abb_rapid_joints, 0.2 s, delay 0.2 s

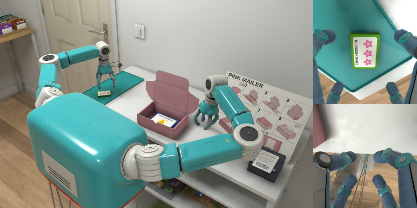R joints 85 63 -60 102 -76 93 12, 463 -223 164, 0 14 -99, -69 -71 -10, 36, tips 0 -24 123, 25 0 123, 0 25 123, -25 0 123. L joints 66 75 -55 81 -90 94 -62, 509 466 84, 0 0 -100, 13 -99 0, 99, tips 0 56 123, 56 0 123, 0 -56 123, -56 0 123. Torso joints 383. Base. Camera -468 -718 968, 64 53 -56, 64 -77 1
T_ROB_R: MoveAbsJ [84.9,63.4,-60.5,101.9,-76.4,93.1,12.4], vmax, fine, tool0;
T_ROB_R: g_MoveTo 36.1;
T_ROB_R: Set_thumb [0.0,-24.5,123.0];
T_ROB_R: Set_index [24.6,0.0,123.4];
T_ROB_R: Set_middle [0.0,25.0,123.1];
T_ROB_R: Set_ring [-25.2,0.0,123.1];
T_ROB_L: MoveAbsJ [66.3,74.8,-55.2,80.6,-89.7,93.5,-62.3], vmax, fine, tool0;
T_ROB_L: g_MoveTo 98.7;
T_ROB_L: Set_thumb [0.0,56.0,123.2];
T_ROB_L: Set_index [55.9,0.0,122.9];
T_ROB_L: Set_middle [0.0,-56.1,122.9];
T_ROB_L: Set_ring [-56.3,0.0,122.9];
Set_torso [383.4];
Set_base [0.0,0.0,0.0];

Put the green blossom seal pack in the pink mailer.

T_ROB_R: Set_thumb [0.0,-24.7,122.6];
T_ROB_R: Set_index [24.5,0.0,123.4];
T_ROB_R: Set_middle [0.0,25.5,123.2];
T_ROB_R: Set_ring [-24.6,0.0,122.6];
T_ROB_L: MoveAbsJ [58.8,75.8,-56.2,83.4,-91.3,85.8,-62.5], vmax, fine, tool0;
T_ROB_L: g_MoveTo 98.1;
T_ROB_L: Set_thumb [0.0,55.7,123.2];
T_ROB_L: Set_index [55.4,0.0,123.0];
T_ROB_L: Set_middle [0.0,-56.3,122.9];
T_ROB_L: Set_ring [-55.9,0.0,122.9];
Set_base [0.2,0.0,0.0];
